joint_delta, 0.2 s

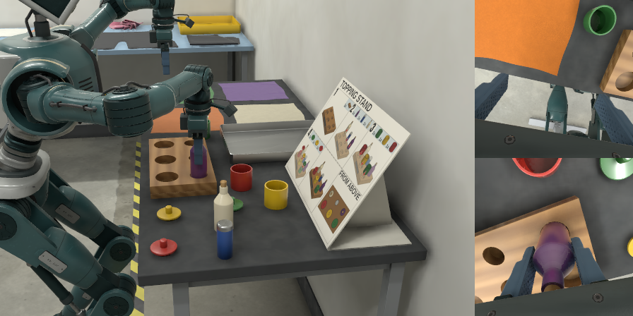R joints 102 52 -98 114 -82 87 -110, 411 -201 891, -1 1 -100, -13 -99 -1, 44. L joints 129 58 -103 120 118 -98 62, 348 228 1021, 0 0 -100, 0 -100 0, 110. Torso joints 293. Base. Camera 304 -1444 1448, 15 90 -41, 99 -16 1

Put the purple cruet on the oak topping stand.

R494501498501493495501490 B500500500
